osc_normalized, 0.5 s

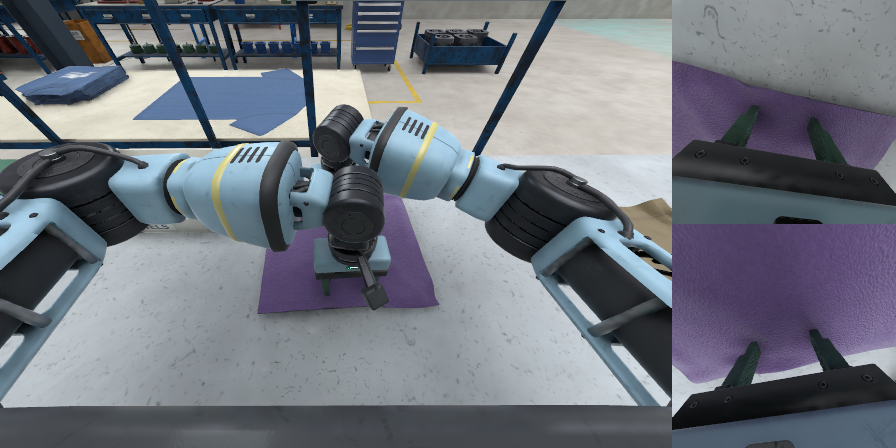R 609 -4 20, 18 1 -98, -6 100 0, 70. L 392 -23 19, -5 0 -100, -6 100 0, 69. Base. Head 0 50. Camera 212 0 417, 64 0 -77, 0 -100 0

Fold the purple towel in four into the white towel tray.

[-0.002, 0.001, -0.002, 0.000, -0.006, -0.006, -0.05, 0.001, -0.003, 0.000, 0.008, 0.003, 0.004, -0.06, 0.000, 0.000, 0.000, 0.000, 0.000]
